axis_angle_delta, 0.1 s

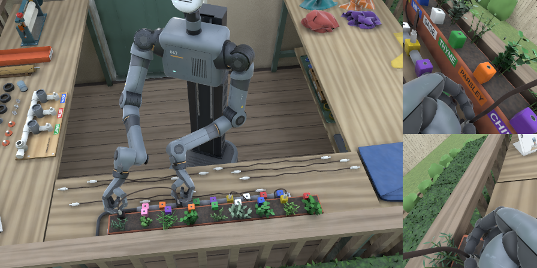R 781 -69 137, 57 62 -54, 55 -78 -31, 0, tips 17 34 108, 25 54 110, 6 44 75, -13 40 66. L 630 118 62, 83 -20 -53, -3 -95 30, 0, tips 17 -35 108, 25 -54 109, 6 -44 75, -13 -40 66. Base. Camera 1218 467 1412, -56 -22 -80, -33 94 -3

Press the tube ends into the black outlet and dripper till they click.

right position: 0.0 0.0 -0.4; thumb: 0.2 1.2 -0.6; index: -0.1 -1.0 -0.8; middle: 0.0 0.0 -0.3; ring: 0.0 0.0 -0.3
left position: 0.0 0.0 -0.4; gripper: 0.0; thumb: 0.3 -1.5 -0.8; index: -0.1 1.4 -0.8; middle: 0.0 0.0 -0.2; ring: 0.0 0.0 -0.2
base: 0.0 0.0 0.0
